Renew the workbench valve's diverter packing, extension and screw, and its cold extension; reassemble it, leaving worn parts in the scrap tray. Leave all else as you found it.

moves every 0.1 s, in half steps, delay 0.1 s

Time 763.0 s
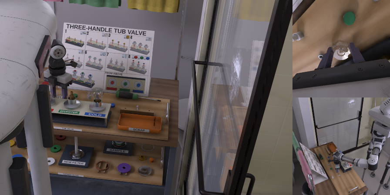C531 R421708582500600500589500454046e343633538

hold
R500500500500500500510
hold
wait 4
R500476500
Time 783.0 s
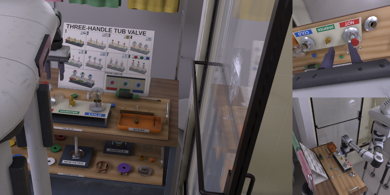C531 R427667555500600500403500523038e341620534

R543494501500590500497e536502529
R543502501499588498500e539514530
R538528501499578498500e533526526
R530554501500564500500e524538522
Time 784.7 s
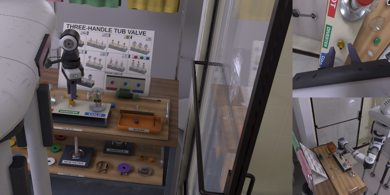C531 R440687555500600500457500590035e350632542

R500538500
R500522500
hold
hold
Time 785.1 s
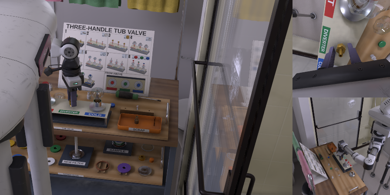C531 R440693555500600500457500591035e350636542

R500498500500500500481
hold
R500500500
hold
hold
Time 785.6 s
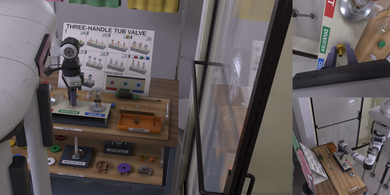C531 R440693555500600500458500591021e350635542

hold
hold
R498500501500500500494
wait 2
R498500501500456500500
R498500501501410502500e503506501
R498500501501392502500
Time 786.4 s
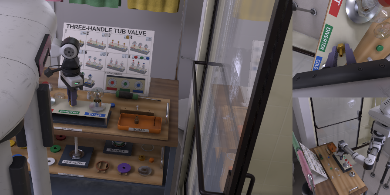C531 R440693555500600500439500579021e350635542

R498500501503390501500
R498500501501390502500
R498500501501392502500e500504500
R500500500501392502500
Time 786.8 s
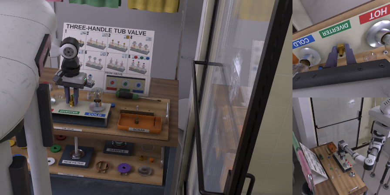C531 R440693555501600500401501510021e349636542

R500500500502392504500
R500500500502392504500e506502504
R500500500501392502500
R500500500501392502500
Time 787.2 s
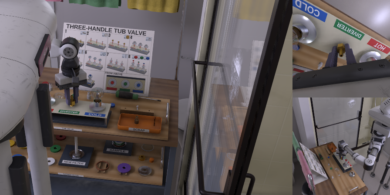C531 R440693555500600500424500435021e349637542

R501500502501390502500
R501500502501390502500e501502502
R501500502501392502500
R501500502501392502500e505506502
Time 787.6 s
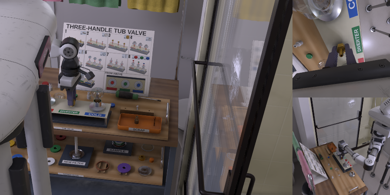C531 R440693555500600500494500400021e349638542

R501500502501392502500
R501500502501392502500
R501500502501390502500
R501500502501390502500e503508501
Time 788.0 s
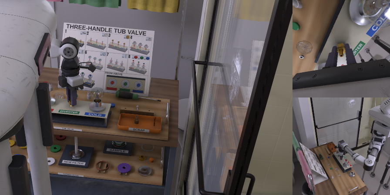C531 R440693555500600500575499434021e349639542

R501500502501392502500
R501500502501392502500
R499500503502392504500
R499500503502392504500e504504503
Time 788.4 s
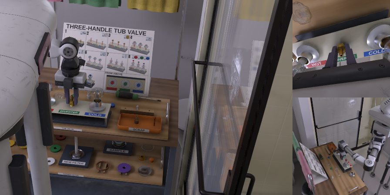C531 R440693555501600500600499499021e349640542

R499500503502390504500
R499500503501390502500
R499500503501392502500
R499500503502392504500e504506503
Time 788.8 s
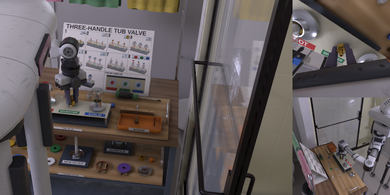C531 R440693555501600500570499572021e349641542

R499500503500398504500
R499500503499436503500
hold
R499500503501496502500
